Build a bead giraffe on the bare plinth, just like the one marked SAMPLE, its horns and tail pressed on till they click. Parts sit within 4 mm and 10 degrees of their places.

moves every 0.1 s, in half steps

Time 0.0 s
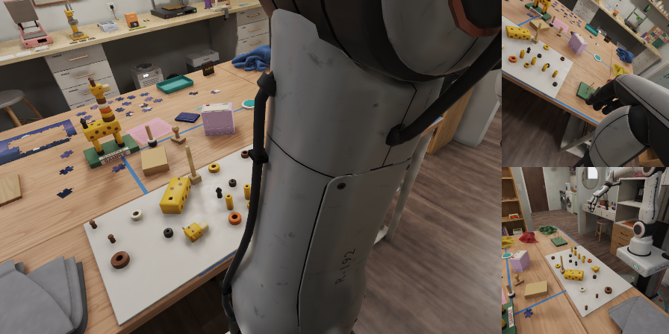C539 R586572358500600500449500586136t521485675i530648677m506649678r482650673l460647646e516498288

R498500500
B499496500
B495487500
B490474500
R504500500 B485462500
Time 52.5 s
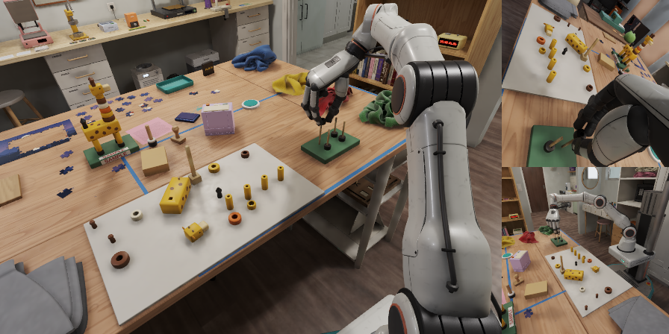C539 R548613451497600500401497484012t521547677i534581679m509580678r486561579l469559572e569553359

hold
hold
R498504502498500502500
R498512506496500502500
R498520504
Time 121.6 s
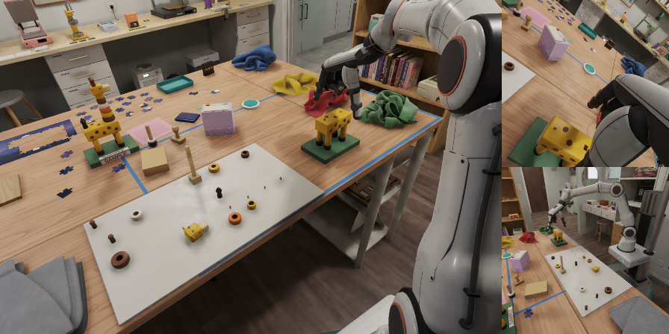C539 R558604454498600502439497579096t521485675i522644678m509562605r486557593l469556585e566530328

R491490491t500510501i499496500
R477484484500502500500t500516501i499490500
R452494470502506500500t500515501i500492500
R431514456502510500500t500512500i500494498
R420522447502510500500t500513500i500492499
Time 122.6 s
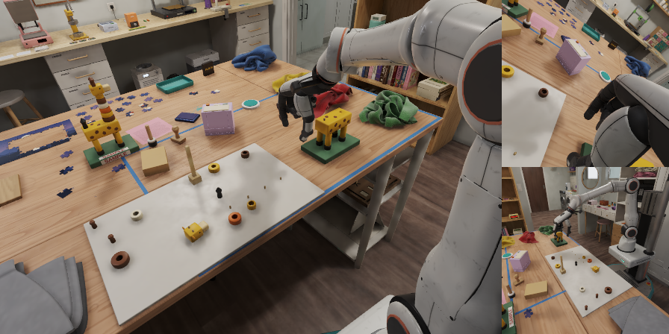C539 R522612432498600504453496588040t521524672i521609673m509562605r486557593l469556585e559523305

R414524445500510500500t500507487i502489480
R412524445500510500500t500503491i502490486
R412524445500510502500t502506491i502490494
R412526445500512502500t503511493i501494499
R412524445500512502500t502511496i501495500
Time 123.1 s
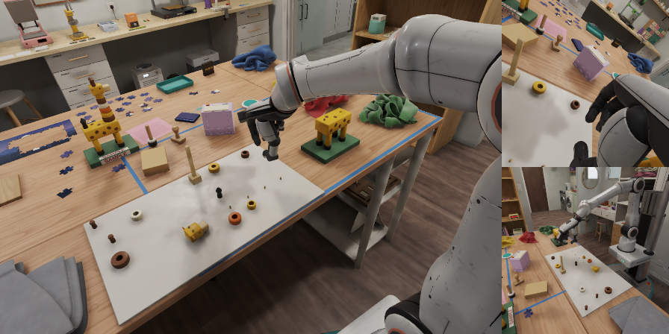C539 R499619417499600505462495593020t524537655i524594656m509562605r486557593l469556585e558522297

R412524445500510502500i500495500
R412526445500510502500t500504500i500496500
R412528445500510502500t500501500
R418526447500510502500t500501500
R424524452500510502500t500498500
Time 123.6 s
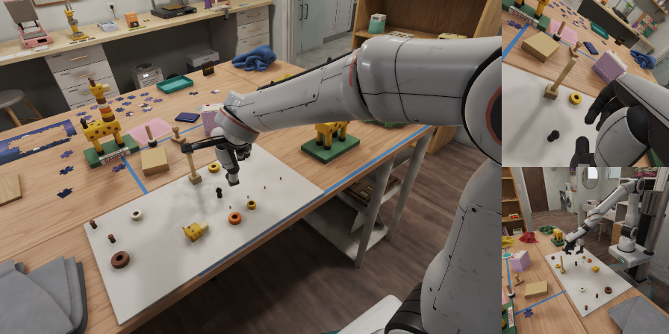C539 R475627402499600506472494596012t524542655i525590657m509561605r486557593l469556585e555523298

R448524468500506502500t500501499i501496499m500500499r500501499l501500498
R471526482t500501500i500499500m500500501r500501500l501500500
R491516493498502502500t500504499i500497499m500501499r500500499l500500499
R498504498t500502500i500501500m500501501r500500501l500500501
R502496500500500502500i500501500
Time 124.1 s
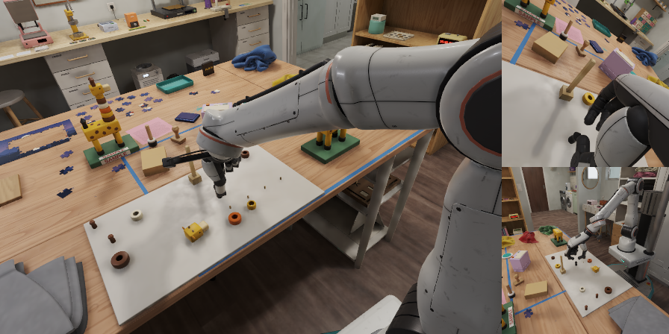C539 R469631399499600505474495597010t525544654i525589656m509562605r486557593l470556584e551523301

R502498500
hold
hold
R504510502
R504524504
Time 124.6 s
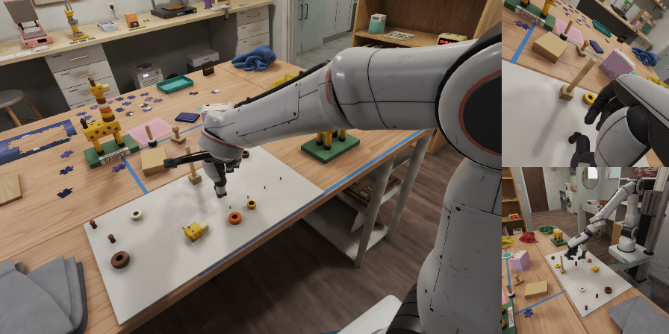C539 R470633399499600505474494596010t525544654i525590656m509562605r486557594l470556585e551523301

R504538502498500500500
R502544500
R502538500
R502526500
R502512500
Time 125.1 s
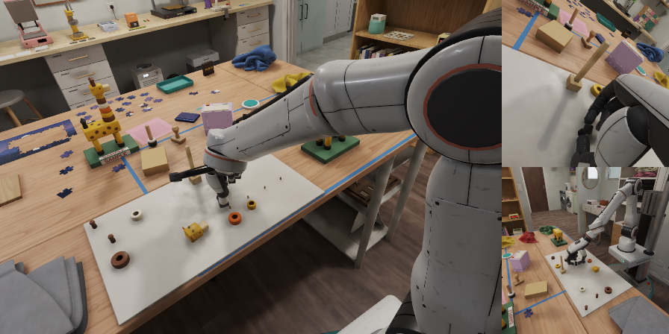C539 R470642399499600504474495596010t525544654i525590656m509562605r486557594l470556585e547524305

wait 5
R504498500
hold
hold
hold
Rt500504500i500495500
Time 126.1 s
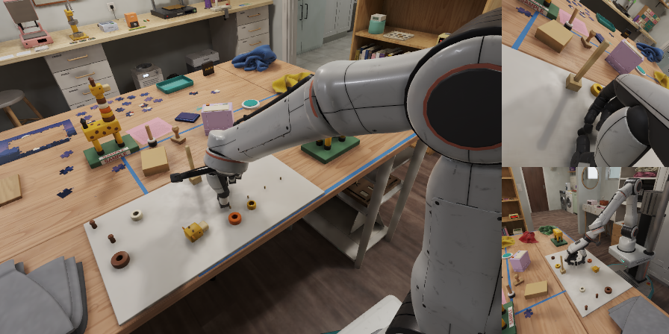C539 R470642400499600505474495596010t525544654i525590656m509562605r486557594l470556585e547524305

hold
Rt500504500i501495500
Rt500503500i501495500
Ri501495500
Rt500502500i500495500
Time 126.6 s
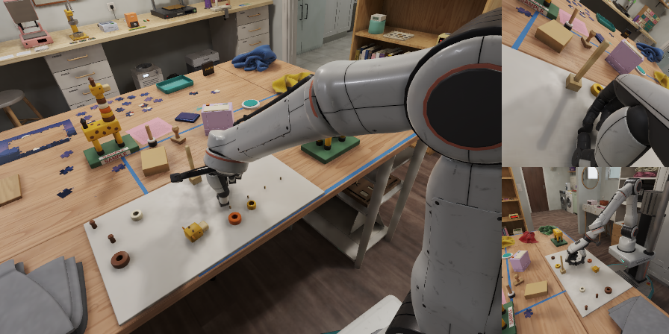C539 R470642400499600505474495596001t525549655i526582657m509562605r486557594l470556585e547524305

Rt500498500i500498500
Rt500501499i500498499m500500499r500500499l500500499
Rt500504498i500496498m500500496r500500496l501500496
Rt501507497i501495497m500500495
R502492500m500500495r500500496l501501496
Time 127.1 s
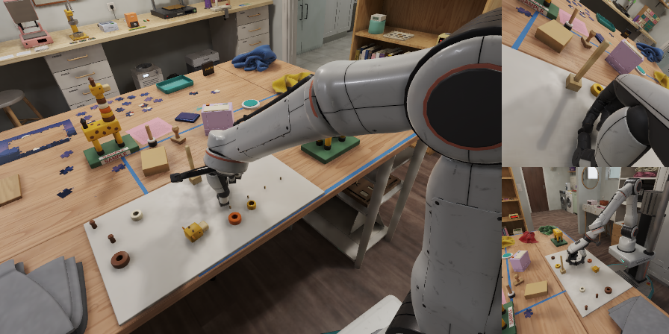C539 R470642400499600505474495596000t524550654i526580656m509562601r486557590l470556582e547524305

R504482502t501507498i501494497m500500496r500500496l501501496
R521472512m500500496r500500496
R546468526m500500496r500501496l500501497
R571464540m500500496r499501496l500501497
R586462549m500500496r499501496l500501497
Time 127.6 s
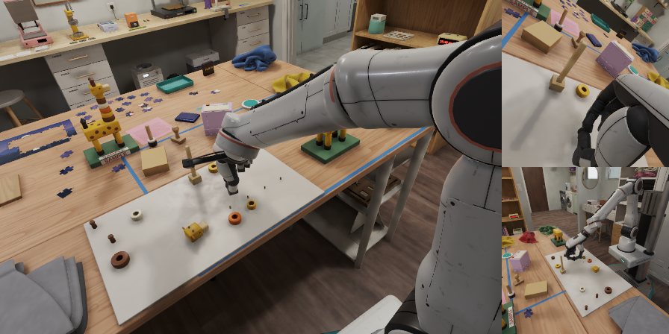C539 R479635405499600505474495596000t525551654i526580656m509562595r486558584l470558576e552523302

R592462554m500500496r499501496l500501497
R592462554502500500500
R592460552m500501497r500502498l500501498
R594460554
R594462554
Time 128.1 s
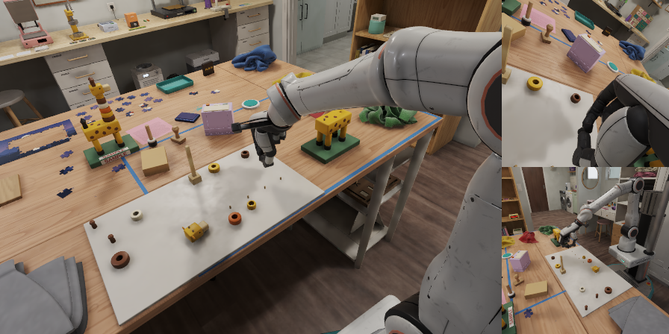C539 R501626418497600505474495596000t525551654i526580656m509563590r486559580l469559573e557523299

R594462554m500501500r499502499
R592462552
R594462554
R594462552
R594462552
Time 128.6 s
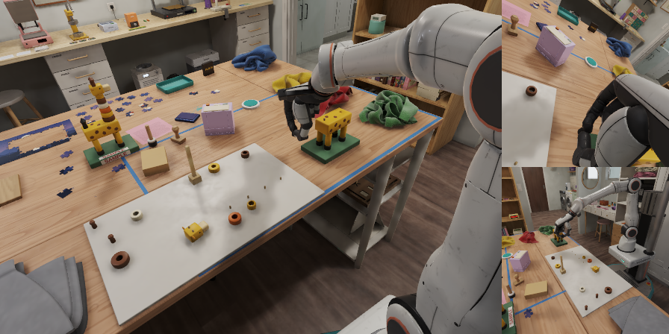C539 R526616433497600504474495596000t525551654i526580656m509564589r485561579l469559572e559523303

R592462552
R588464549502502498500
R573474540
R548492526
R527502514
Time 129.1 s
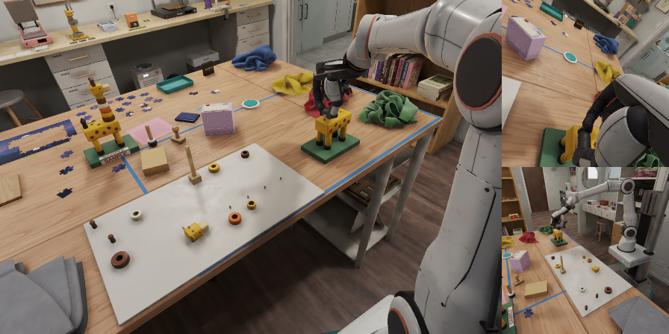C539 R549608447497600505474495596000t525551654i526580656m509564589r485561579l469559572e561524312

R510502505
hold
hold
R498498498500500498500
hold
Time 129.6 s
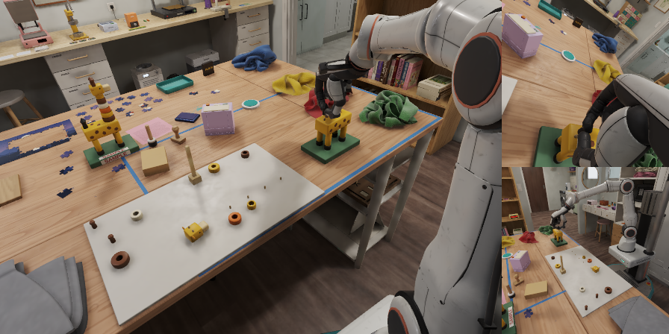C539 R550608448498600505474495596000t525551654i526580656m509564589r485561579l469559572e561525313

hold
R502510498
R502520498
R502522498
R500514498
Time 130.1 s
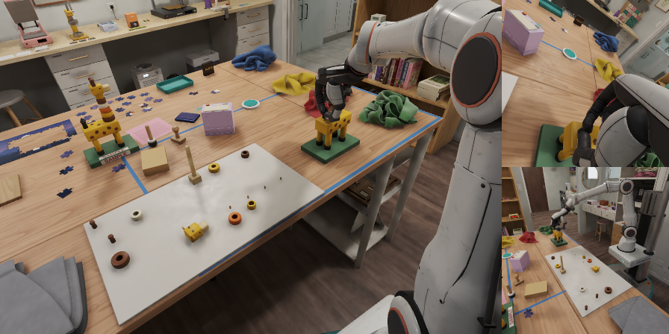C539 R550611448499600505474495596000t525551654i526580656m509564589r485561579l469559572e561525313

R500506498
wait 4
R500498498
hold
hold
R500508498t501509495i502491496
R500520498t501511495i502490496
